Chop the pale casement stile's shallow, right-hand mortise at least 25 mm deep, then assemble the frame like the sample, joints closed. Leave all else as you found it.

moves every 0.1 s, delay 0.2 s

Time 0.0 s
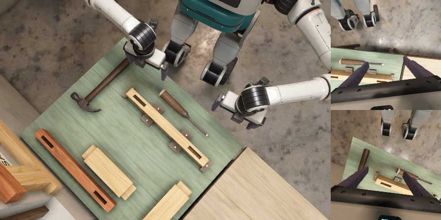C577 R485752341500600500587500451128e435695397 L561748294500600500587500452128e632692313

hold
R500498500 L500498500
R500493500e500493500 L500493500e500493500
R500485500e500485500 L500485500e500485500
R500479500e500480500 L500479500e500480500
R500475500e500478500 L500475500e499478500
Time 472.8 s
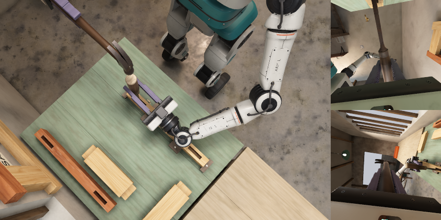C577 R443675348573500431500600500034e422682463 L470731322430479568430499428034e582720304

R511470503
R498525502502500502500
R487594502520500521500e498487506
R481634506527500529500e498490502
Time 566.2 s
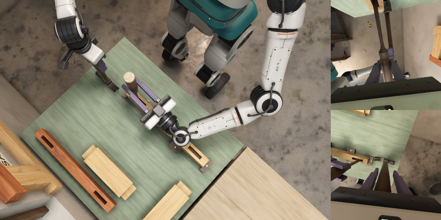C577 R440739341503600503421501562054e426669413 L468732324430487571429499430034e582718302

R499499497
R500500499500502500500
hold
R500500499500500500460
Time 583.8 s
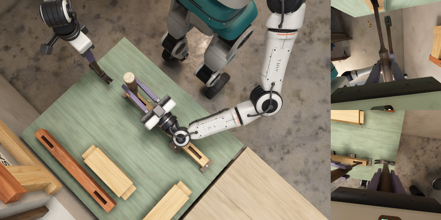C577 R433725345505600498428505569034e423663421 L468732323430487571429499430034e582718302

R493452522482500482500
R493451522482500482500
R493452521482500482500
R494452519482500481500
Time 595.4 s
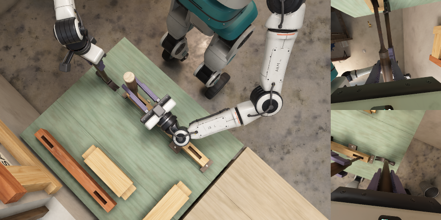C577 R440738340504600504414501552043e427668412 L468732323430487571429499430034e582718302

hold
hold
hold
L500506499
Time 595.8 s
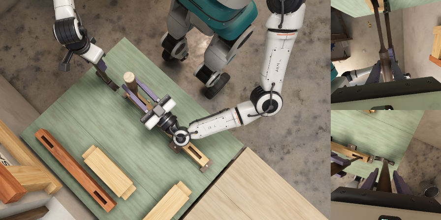C577 R439738341504600504414501552054e427668412 L468732324430487571429499430034e582718302

R500501500
R500502500
hold
hold
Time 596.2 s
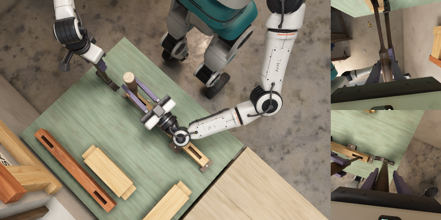C577 R439738341504600504414501552054e427668412 L468732323430487571429500430034e582718302

hold
R500500498499506501500
R500499496499512502500
R499499495499514502500
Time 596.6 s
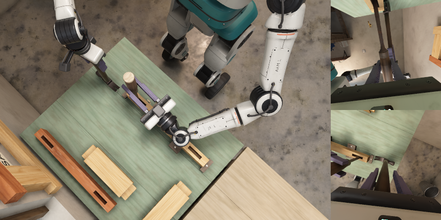C577 R439739341504600504414501552054e427669412 L468732323430487571429500430034e582718302

R500499495499514502500
R500499497499509501500
hold
hold
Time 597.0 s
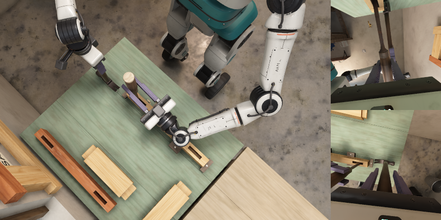C577 R439738339502600502426500568054e427668412 L468732323430487571429500430034e582718302

R500500500500500500460
R500500500500500500460
R499501500500500500460
hold
R500501500500500500460
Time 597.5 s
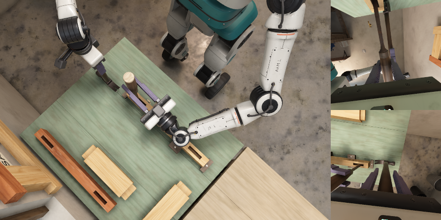C577 R439738339501600501428500570042e427668412 L468732323430487571429500430034e582718302

R500500500500500500490
R500500500500500500490
R499500500500500500490
hold
hold
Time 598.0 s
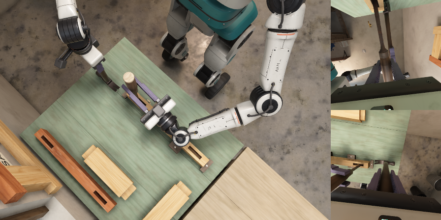C577 R440738339501600501428500570034e427668413 L468732323430487571429500430034e582718302

R500500499
hold
hold
hold
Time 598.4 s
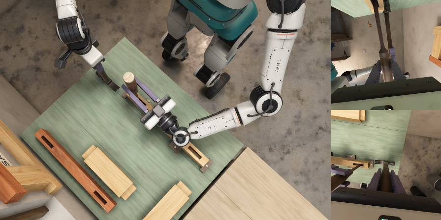C577 R439738339501600501428500570034e427668413 L468732323430487571429500430034e582718302

R497495502
R494488505
R490477509e496485511
R488466512499499499500
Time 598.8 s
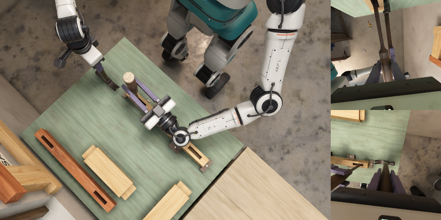C577 R438736340501600501428500570034e426667414 L468732323430487571429500430034e582718302

R487460516496500496500
R488458518492500492500
R489456520488500487500
R491454522484500483500
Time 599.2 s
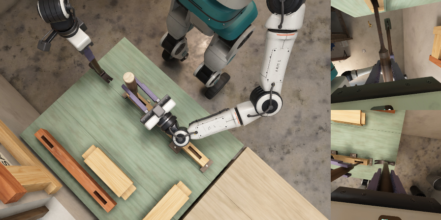C577 R434723346506600496428507569034e424662421 L468732323430487571429500430034e582718302

R491452523482500482500
R491451523482500482500
R492451521482500482500
R493453518482500481500
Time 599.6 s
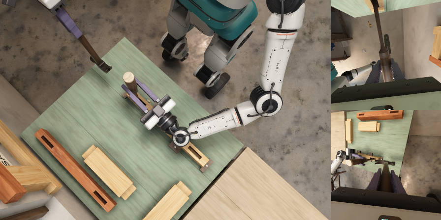C577 R429703356530591472434541563034e419662444 L468732324430488571429500430034e582718302

R497458512482500481500
R502464503482501481500
R508470494481501481500
R511476488481500480500
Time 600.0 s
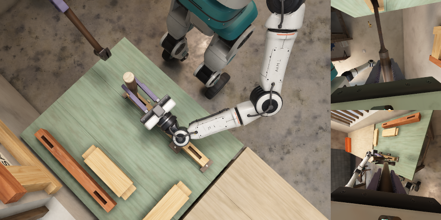C577 R427682363555565447453576545034e420667461 L468732323430488571429500430034e582718302

R513481485481499480500
R514485483481500480500e502516507
R517493482482500481500e503520506
R519501482484500482500e503525502
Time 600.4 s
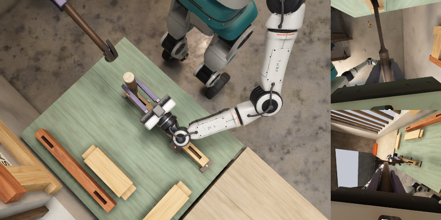C577 R432674357568534435475594523034e421673464 L468732323430487571429500430034e582718302

R516506485487499486500e502522497
R510505490491499491500
R505501495495500494500
L501505500
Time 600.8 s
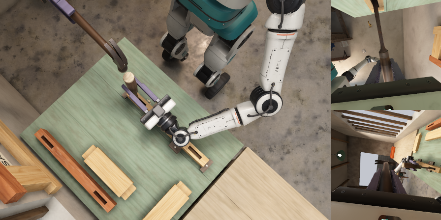C577 R439676350572505431496600503034e422681465 L468732323430487571429500430034e582718302

R501498500497500497500 L501506500
R501498500497499497500
R500497500496499496500
hold
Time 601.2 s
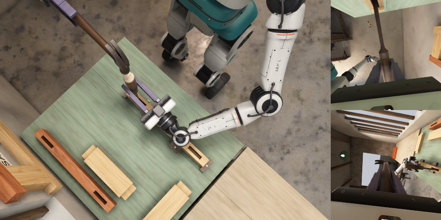C577 R440677350572502431498600502034e422683465 L468732323430487571429500430034e582718302

hold
hold
hold
R501497499497500497500
hold
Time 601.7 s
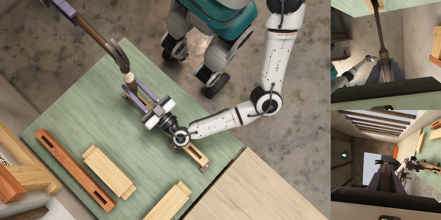C577 R440676350572501431499600501034e422684464 L468732323430487571429500430034e582718302

hold
hold
R511464498483500483500
R518439498472500472500
R510468501
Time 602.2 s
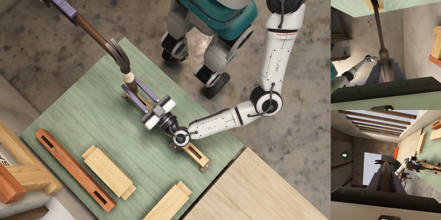C577 R440676350572500431500600500034e422684464 L468732323430487571429500430034e582718302

R498525501502499501500
R488595502520500520500
R482635506527501528500e498492502
R489578505e499495501
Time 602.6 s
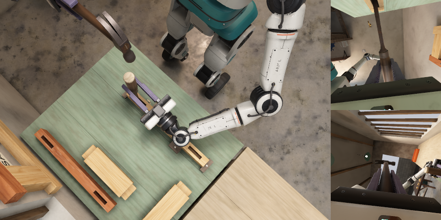C577 R444668349570473434519596481034e424691464 L468732323430487571429499430034e582718302

R501498501499500498490e500498502
R507464498496500495490e499495503
R509443496492500491490e500497503 L500502499
R511413496485500485490e500499499 L500503500
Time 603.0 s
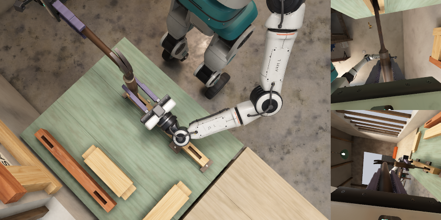C577 R440695351572496431502600497034e424690465 L468734324430488571429500430034e582718302

R511407497482500481490e500504495
R505451500489499489500e500505495 L500504500
R497519501502499502500e501502501 L500505500
R486597502519501519500e500497504
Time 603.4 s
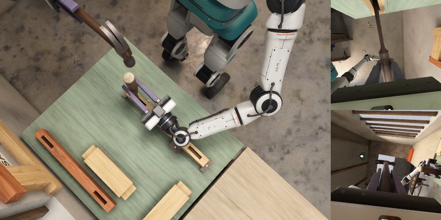C577 R445661349568469434522595477034e424690464 L468734323430488571429500430034e582718302

R481636506527501528500e500498502
R489578505515500514500e501503500 L500506500
R501497500500500498490e500500501
R503450496501501498490e496485502
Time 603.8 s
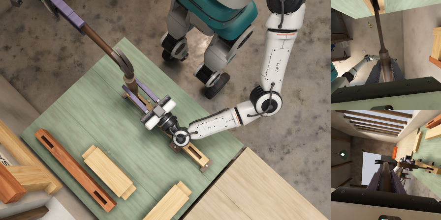C577 R440695351572504431496600501036e424688465 L468734324430488571429500430035e582718302

R501426496502500499490
R500441498499500499490
R500479499498500499490
R499495499498500498500
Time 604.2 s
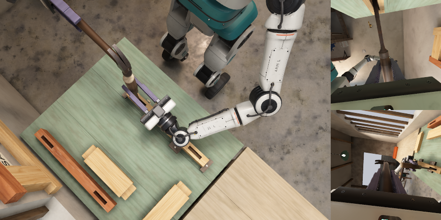C577 R440680350572500431500600501034e423685465 L468734323430488571429500430034e582719302

R500495500497500496500
R500497500496500496500
hold
hold
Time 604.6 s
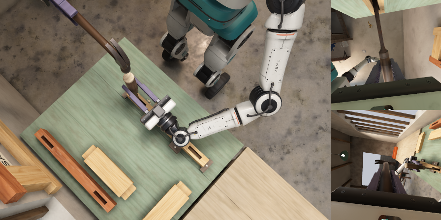C577 R440675350572502431499600502034e422683465 L468734323430488571429500430034e582719302

hold
L500496500
L500493500
R501497500497500497500 L500489500
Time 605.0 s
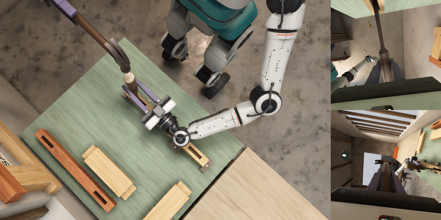C577 R440676350572501430499600501034e422683465 L468734324430488571429500430034e582718302

L500489501
L498492503501500502500
L496497504502501503500
L497501503502501502500
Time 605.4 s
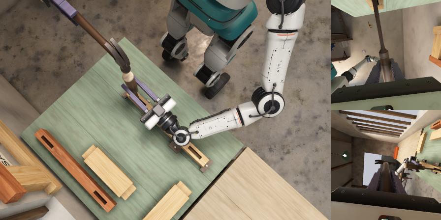C577 R440675350572500430500600500034e423683465 L468730324430489571429500430034e583717301

L499502501
hold
hold
L500500501
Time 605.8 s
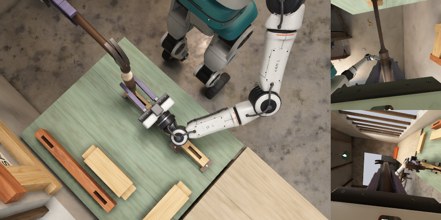C577 R440676350572500430500600500034e423683465 L467730324431485571428499430034e581718302

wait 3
L500501501
L500503501
L500504501
L500505501
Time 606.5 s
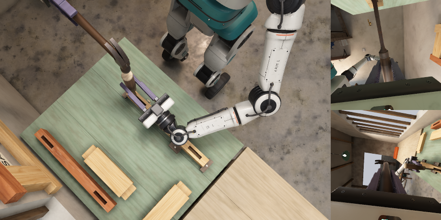C577 R440676350572500430500600500034e423683465 L467731325431485571428499430034e581719303

L500506501
hold
hold
hold
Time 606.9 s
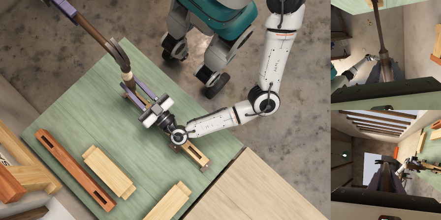C577 R440676350572500430500600500034e423683465 L467731325431485571428499430034e580719303

R508462500483499483500
R513436501472499472500
R506466503482500482500
R497524502502500502500
R487594503520500521500
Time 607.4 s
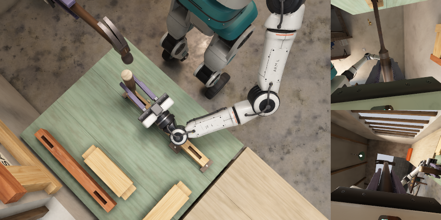C577 R444660350568467435523594476034e424691464 L467731325431485571428499430034e580719303

R481634507527501528500e498492502
R489578506515500513500e500497502
R501500501500500498490e501500503
R507465496497500495490e500496504
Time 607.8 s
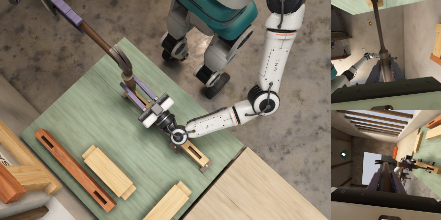C577 R439694352572503431497600500036e424688465 L467731325431485571428499430035e580719303

R509445495493500492490e499495502 L501505498
R511414495483500484490e499498498
R511407497480500479490e500504495
R505450499488500488500e500505495
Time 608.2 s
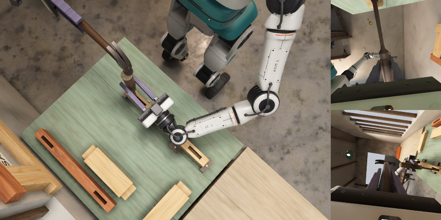C577 R441684351572490431506600493034e424689466 L467731325431484571428499430034e580719303

R496517501502500502500e501502501
R487597503519500519500e501498505 L500506500
R481637507527501528500e500498502
R489579506515500515500e501502501
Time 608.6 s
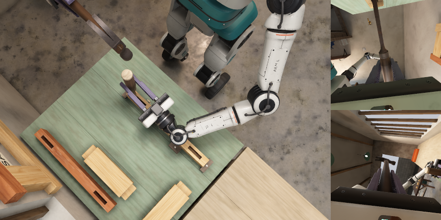C577 R443666351570474434518597481033e424688465 L467731325431484571428499430034e580719303

R500498500501500499490e500501500 L501506499
R503451496501500497490e497487502
R501428495502500498490e494476499
R500441498499500499490e496481499
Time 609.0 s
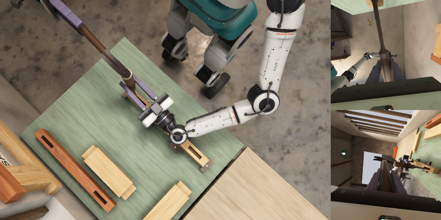C577 R439692352572497431502600498034e424688465 L466731325431484571428499430034e580719303

R500479500499500499490e499495499
R499496500499500499490e500502499
Re500502499
R501496500496500497500
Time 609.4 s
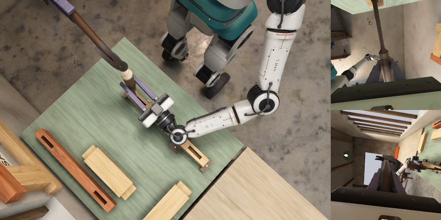C577 R439675351572500431501600500033e422682465 L467731325431484571428499430034e580719303

R501497499
hold
hold
hold
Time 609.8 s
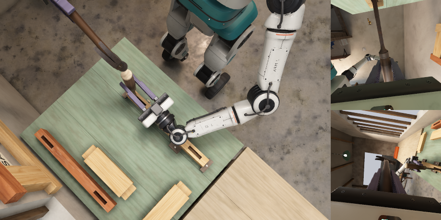C577 R439674351572500431500600500033e422682465 L467731325431484571428499430034e580719303

R498499502500500501500
R495501504504500505500
R492503507509500509500
R489503510512500513500
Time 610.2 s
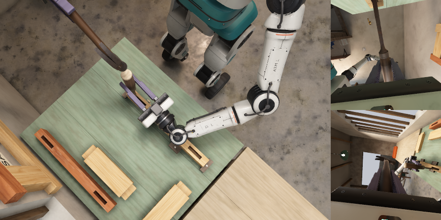C577 R438675352572506431496600504033e422681465 L467731325431484571428499430034e580719303

R486504512514500516500
R485505513514500516500
R487507512514500516500
R488510510515499516500
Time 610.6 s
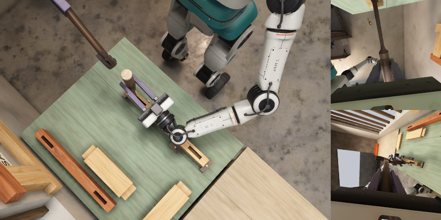C577 R432678358564546439467589532033e421670463 L467731325431484571428499430034e580719303

R494520502515498516500 L501507499
R501531492514496516500
R508542483514494516500
R513549477515493516500
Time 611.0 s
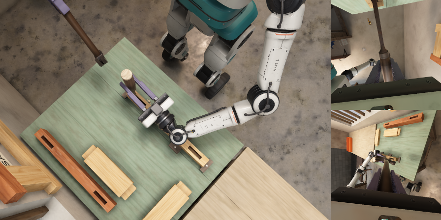C577 R428686360549574455445567550033e420664457 L467731325431484571428499430034e580719303

R515552474515493516500
R515552474515493516500
R514551476514493515500
R512548478513493514500 L501506500
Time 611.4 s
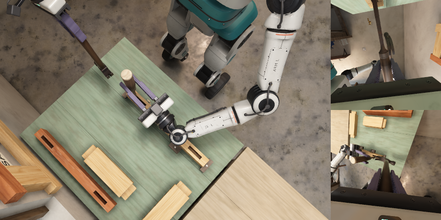C577 R435711348525596485423529557033e421662432 L467731325431484571428499430034e580719303

R509543483510495511500
R506537489506497507500
R502528495503499503500
R500519499
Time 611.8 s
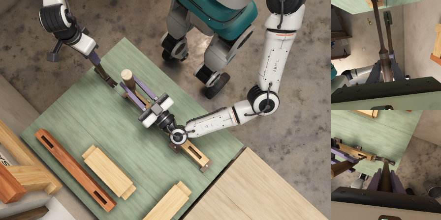C577 R439730341509600502416506554033e425664416 L467731325431484571428499430034e580719303

R500510500 L501506499
R500506500503499503521
R500502500
R500500500501500501500
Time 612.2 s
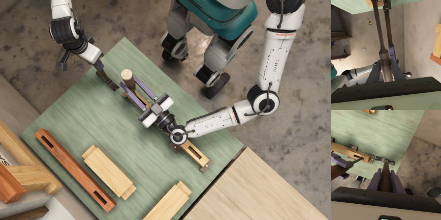C577 R439738341507600504415504553033e427668413 L467731325431484571428499430034e580719303

hold
hold
L501507499
hold
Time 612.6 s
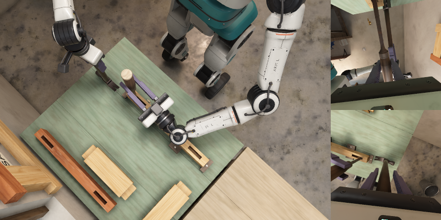C577 R439738340504600506415501553054e427668411 L467731325431484571428499430034e580719303

L500506499
hold
hold
hold
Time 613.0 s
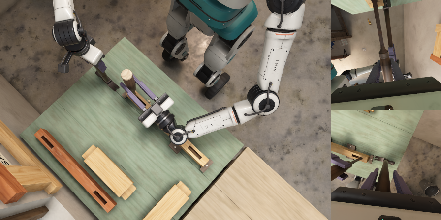C577 R439738340504600506415501553054e427668411 L467731325431484571428499430034e580719303

hold
hold
R499501500
R499502500
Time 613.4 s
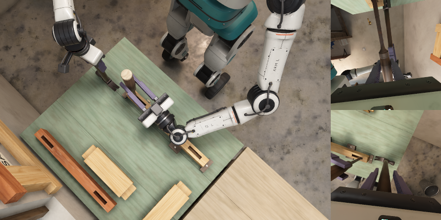C577 R439738340504600506415501553054e427668411 L467731325431484571428499430034e580719303

hold
hold
hold
R500499499499506501500
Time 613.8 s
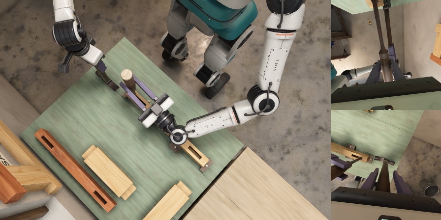C577 R439739341504600506415501553054e427668411 L467731325431484571428499430034e580719303

R500499497498512502500
R500499497498513502500e499494503
R500499498498513502500
R500499498498508502500
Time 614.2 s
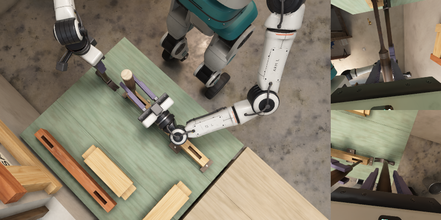C577 R439738340503600503422500562054e427668412 L467731325431484571428499430034e580719303

hold
R499500500500500500500
R499500500501500500460
R500500500500500500460
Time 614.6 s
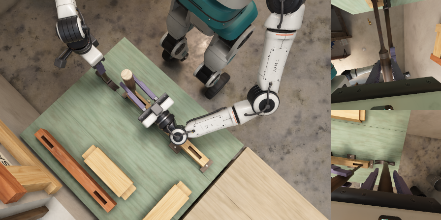C577 R439738339501600501428500570054e427666413 L467731325431484571428499430034e580719303

R500501499500500500460
hold
R500501500
R500500500500500500462
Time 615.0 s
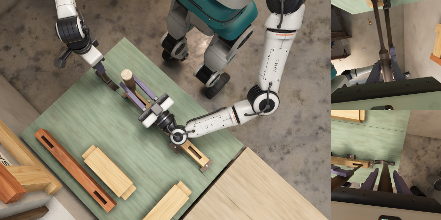C577 R439738339501600501428500570049e427666413 L467731325431484571428499430034e580719303

hold
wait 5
R497495502
R494488505
R490476509
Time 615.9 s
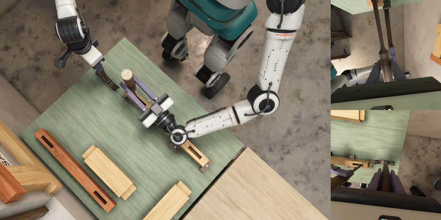C577 R439738339501600501428500570034e427666413 L467731325431484571428499430034e580719303

R489466512499500499500
R487460515495500495500
R487459518492500491500
R489456521488500487500
